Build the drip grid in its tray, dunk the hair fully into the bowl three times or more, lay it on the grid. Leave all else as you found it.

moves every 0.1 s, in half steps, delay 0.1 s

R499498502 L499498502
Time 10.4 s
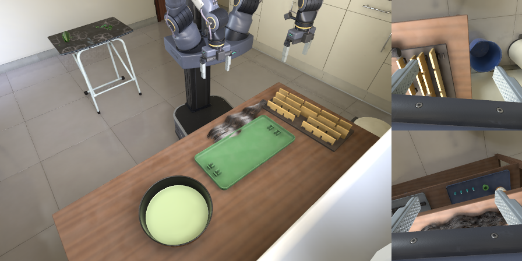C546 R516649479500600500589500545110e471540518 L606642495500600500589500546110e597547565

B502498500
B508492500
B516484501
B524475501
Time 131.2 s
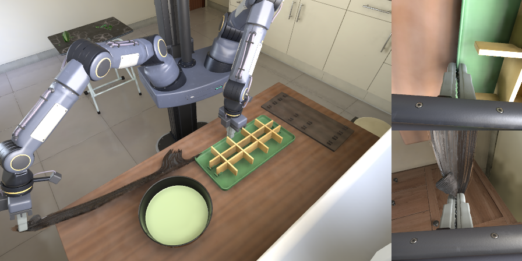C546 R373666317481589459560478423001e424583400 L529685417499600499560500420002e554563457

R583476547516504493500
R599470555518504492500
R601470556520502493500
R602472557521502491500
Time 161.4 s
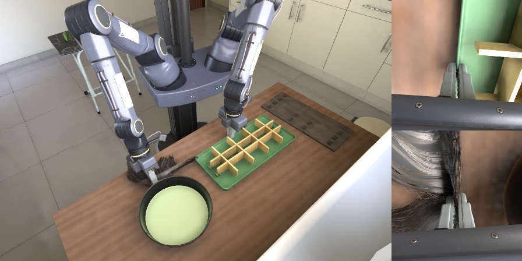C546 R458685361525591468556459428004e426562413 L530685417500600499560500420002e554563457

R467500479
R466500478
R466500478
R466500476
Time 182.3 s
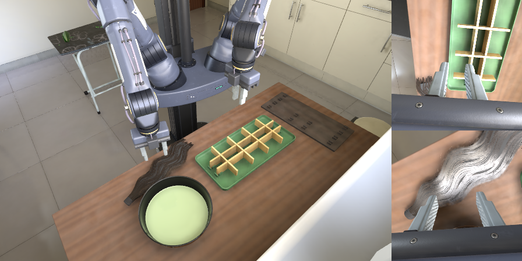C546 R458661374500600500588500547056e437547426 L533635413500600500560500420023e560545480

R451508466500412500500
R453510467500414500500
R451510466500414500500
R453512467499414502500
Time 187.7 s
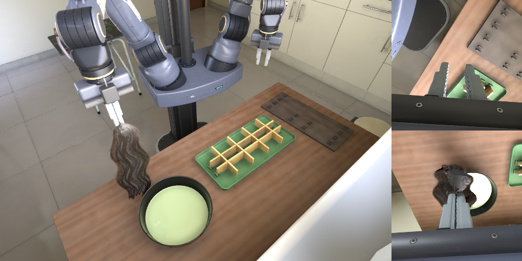C546 R449602357507599489587500549000e429541439 L564635473500600500592500461023e562537541

R535436481494582489500
R542448474494578487500
R552458465495578485500
R559468458496576483500 L501498503
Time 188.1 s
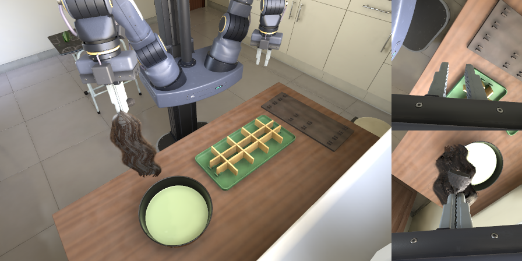C546 R457590352506598480599492493000e432541439 L564635473500600500592500461023e562537540

R567482449493572480500
R573496445492566477500
R567502449491554479500
R556502455491544484500
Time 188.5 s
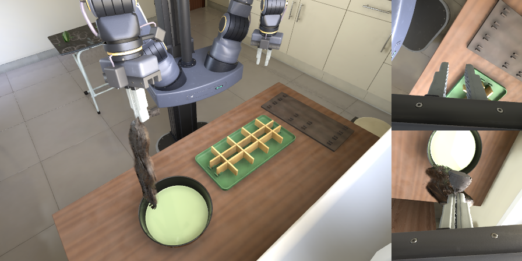C546 R471587341508596473582478447000e441544431 L564635473500600500592500461023e562537541

R549500463492538486500
R541500466492534488500
R531500476492524493500
R519500484493516495500
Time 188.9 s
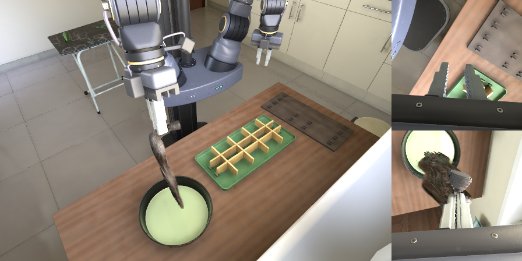C546 R481588332509593466563468429000e448547425 L564635473500600500592500461023e562537541

R508498495497508497500
hold
R499498502
hold
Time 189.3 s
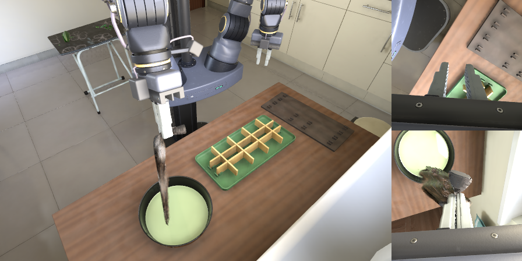C546 R483588331509593464558466426000e450547424 L564635473500600500592500461023e562537541

hold
hold
hold
hold
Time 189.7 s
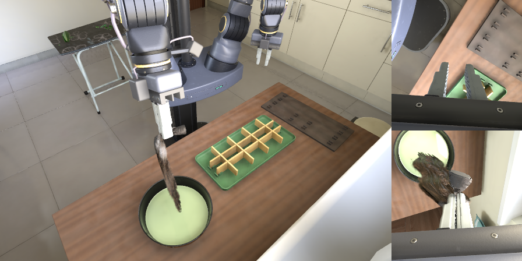C546 R483588331509593464558466426000e450548424 L564635473500600500592500461023e562537541

hold
hold
hold
hold
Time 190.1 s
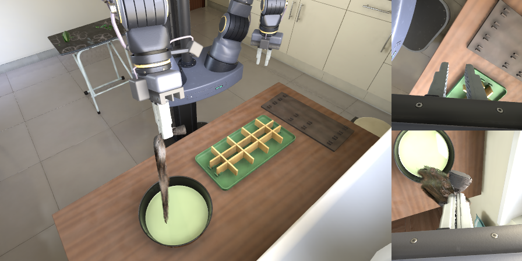C546 R483588331509593464558466426000e450548424 L564635473500600500592500461023e562537541

hold
hold
hold
hold
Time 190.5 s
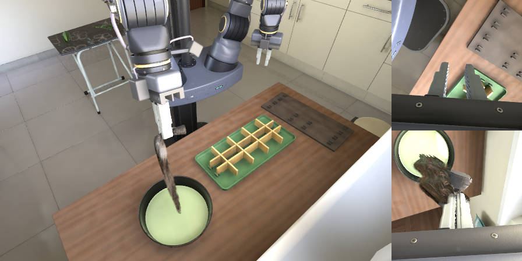C546 R483588331509593464558466426000e450548424 L564635473500600500592500461023e562537541

hold
hold
hold
hold
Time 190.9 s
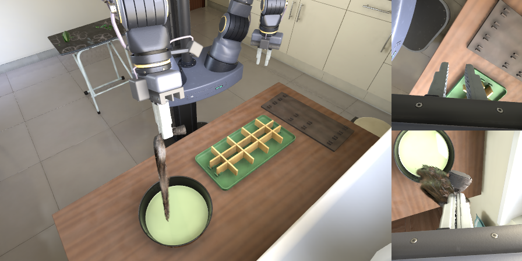C546 R483588331509593464558466426000e450548424 L564635473500600500592500461023e562537541

hold
hold
hold
hold
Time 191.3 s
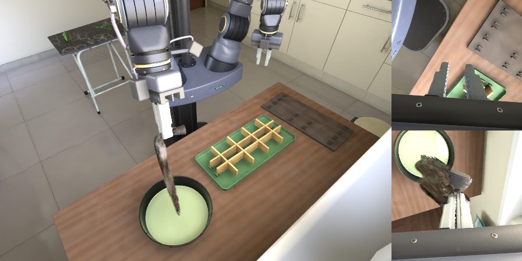C546 R483588331509593464558466426000e450548424 L564635473500600500592500461023e562537541

hold
hold
hold
hold
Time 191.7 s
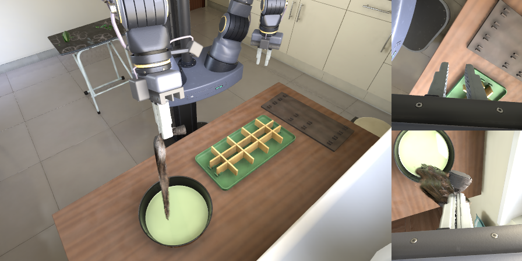C546 R483588331509593464558466426000e450548424 L564635473500600500592500461023e562537541

hold
hold
hold
hold
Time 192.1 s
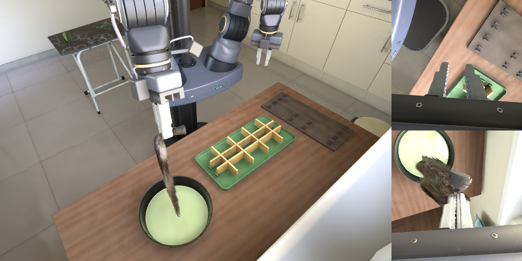C546 R483588331509593464558466426000e450548424 L564635473500600500592500461023e562537541

hold
hold
hold
hold
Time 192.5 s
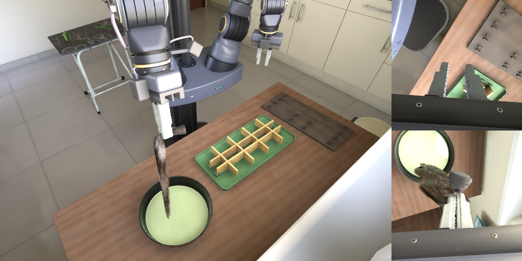C546 R483588331509593464558466426000e450548424 L564635473500600500592500461023e562537541

hold
hold
hold
hold
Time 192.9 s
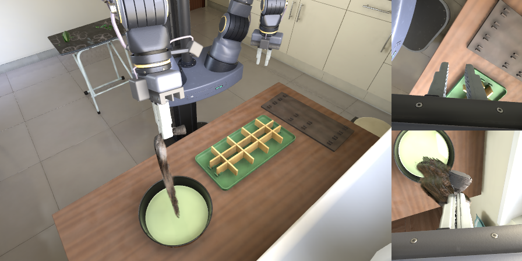C546 R483588331509593464558466426000e450548424 L564635473500600500592500461023e562537541

hold
hold
hold
hold
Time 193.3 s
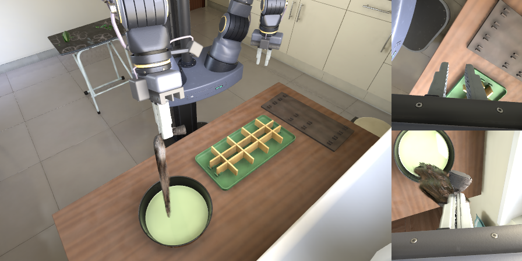C546 R483588331509593464558466426000e450548424 L564635473500600500592500461023e562537541

hold
hold
hold
hold
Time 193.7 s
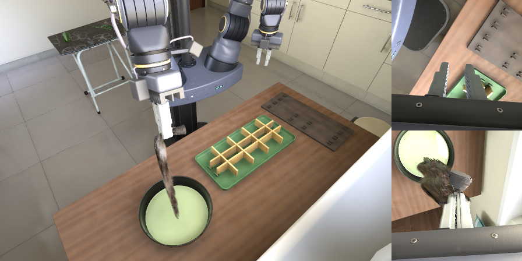C546 R483588331509593464558466426000e450548424 L564635473500600500592500461023e562537541

hold
hold
R494512500501500503500
R487532495503500503500
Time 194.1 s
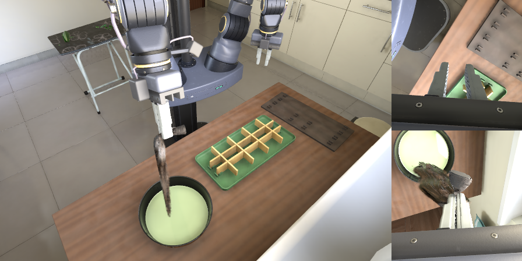C546 R483588331509593464558466426000e450548424 L564635473500600500592500461023e562537541

R477560487509500504500
R469580481513502505500
R467594481515502506500
R472598483516500504500
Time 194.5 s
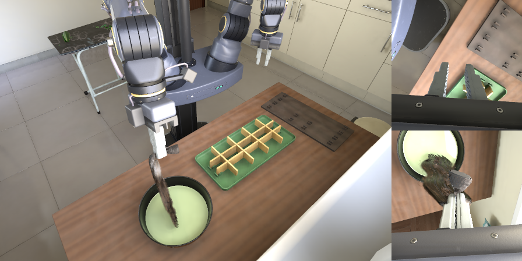C546 R477602327505595471559473424000e450551420 L564635473500600500592500461023e562537541

R478604489516500504500e497542458
R488602493514500503500
R492604499514500503500
R496606500514500503500
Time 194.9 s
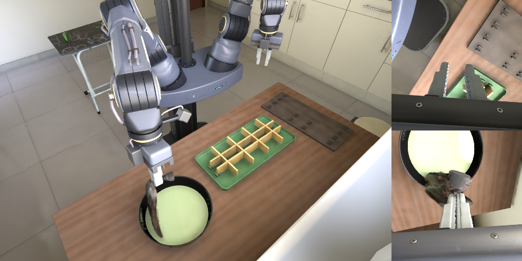C546 R474624324503598482560484421000e450559411 L564635473500600500592500461023e562537541

R497606501514500503500
R499602502512500502500
R501604503510500502500 L499500502
R506602507508500501500
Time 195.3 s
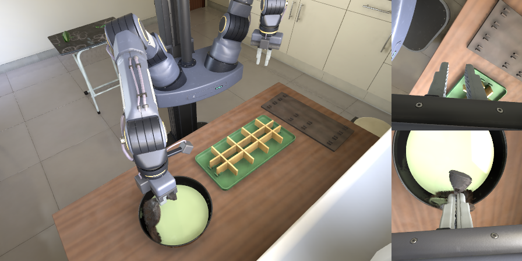C546 R473647324501600492560493420000e452569404 L564635473500600500592500461023e562537541

R518600515506500500500
R527598523506500500500
R534594528506500500500
R534590528506500500500
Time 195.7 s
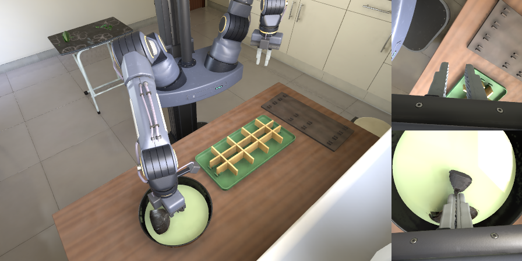C546 R477669327500600497560498420000e455578399 L564635473500600500592500461023e562537541

R526566523
R517546517502500501500
R508520507
R502506505
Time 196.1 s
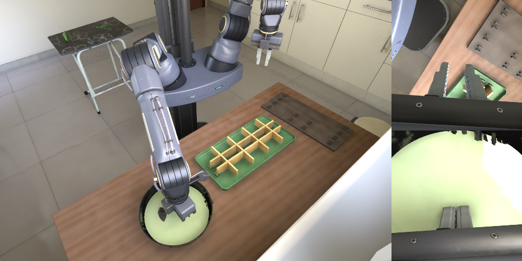C546 R483682331500600500560500420000e459584396 L564635473500600500592500461023e562537541

hold
hold
hold
hold
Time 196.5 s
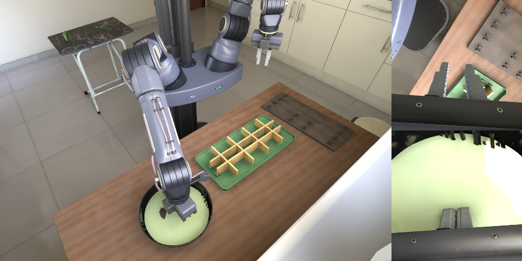C546 R483682331500600500560500420000e460585396 L564635473500600500592500461023e562537541

hold
hold
hold
hold
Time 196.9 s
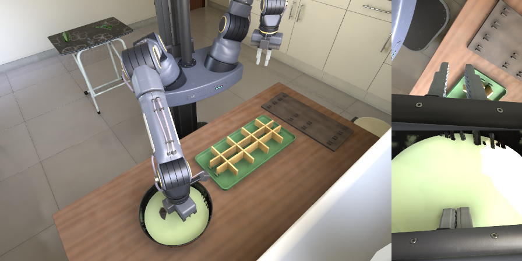C546 R483682331500600500560500420000e460585396 L564635473500600500592500461023e562537541

R498482499
R494460498
R491426495
R489402496
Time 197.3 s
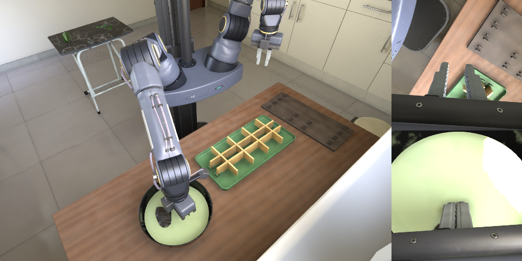C546 R482677331500600500560500420000e459583397 L564635473500600500592500461023e562537541

R491390495498500499500
R493388495496500499500
R494386498494500498500e484456526
R497386501492500499500e485454528
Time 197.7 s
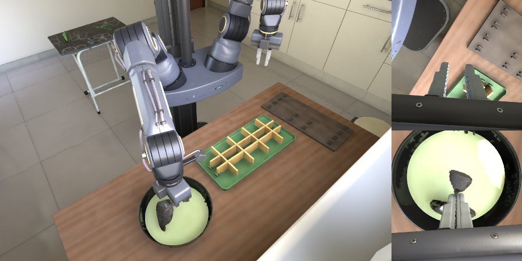C546 R480654330501600498560498420000e457573401 L564635473500600500592500461023e562537541

R499388502490500498500
R501384503488500498500
R499388502488500498500
R499384502484500498500
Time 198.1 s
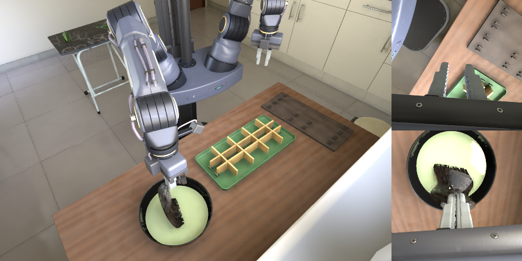C546 R480631330502599490560491420000e454563408 L564635473500600500592500461023e562537541

R499386502482500497500
R501382503478500496500
R499386502476500495500
R497396501478500496500
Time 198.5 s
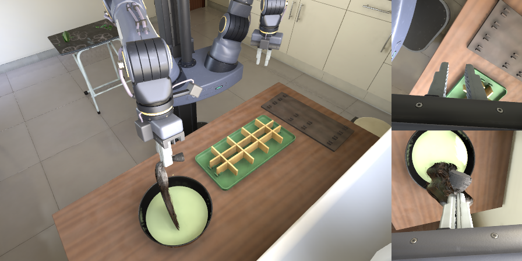C546 R480607330505597476559478423000e452554416 L564635473500600500592500461023e562537541

R491442495486500497500
R483500489496500500500
R475558482507500503500
R473592481513500505500
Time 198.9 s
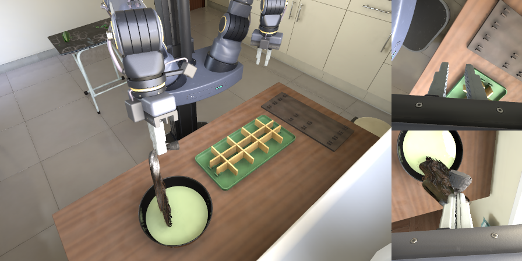C546 R478599328506595469559472425000e450550421 L564635473500600500592500461023e562537541

R477606487516502504500
R483606494516500504500
R489606496516500504500
R494608498516500504500
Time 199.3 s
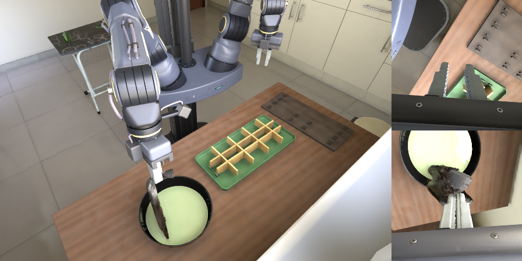C546 R474622325503598481560483422000e451558413 L564635473500600500592500461023e562537541

R497612501514500503500
R497612501512500502500
R500608504511500500500
R506608507510500502500e505556465
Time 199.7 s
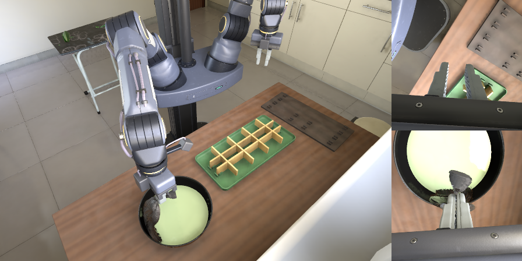C546 R473645324501600491560492420000e453568405 L564635473500600500592500461023e562537541

R516606515508500501500
R526604523506500500500
R534598528506500500500
R536592529506500502500
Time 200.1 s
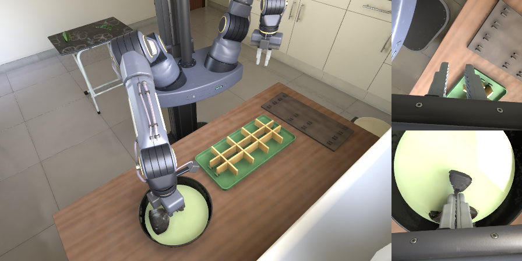C546 R477668327501600497560497420000e454578399 L564635473500600500592500461023e562537541

R529572524504500501500
R518546515
R507522509
R502508505
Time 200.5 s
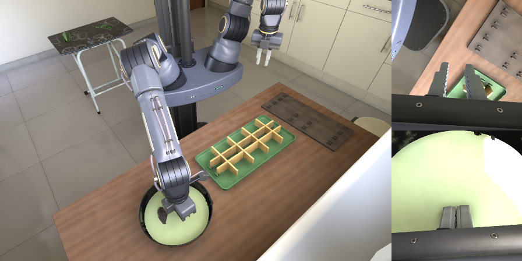C546 R482682331500600499560500420000e459584396 L564635473500600500592500461023e562537541

hold
hold
R498482499
R494460498
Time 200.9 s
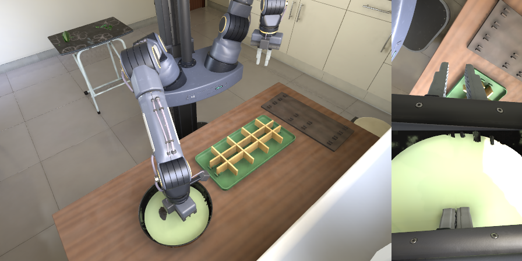C546 R483682332500600499560500420000e459585396 L564635473500600500592500461023e562537541

R491426495
R489402496
R489388496
R493386497498500499500
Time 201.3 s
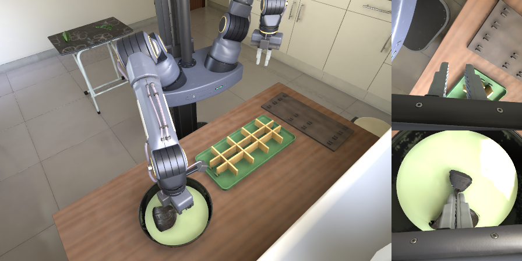C546 R481666330500600499560499420000e458578399 L564635473500600500592500461023e562537541

R496388499494500498500
R498386499492500499500
R499384502490500498500
R499386502488500498500
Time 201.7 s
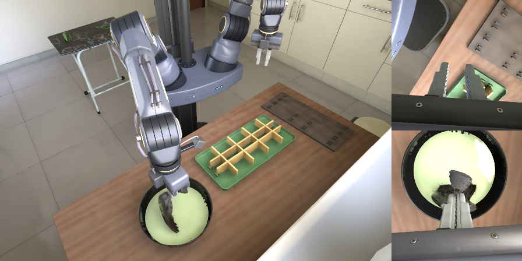C546 R480642330501600495560495420000e456568405 L564635473500600500592500461023e562537541

R499384502486500497500
R499386502484500496500
R499388502482502497500
R499384502478502496500
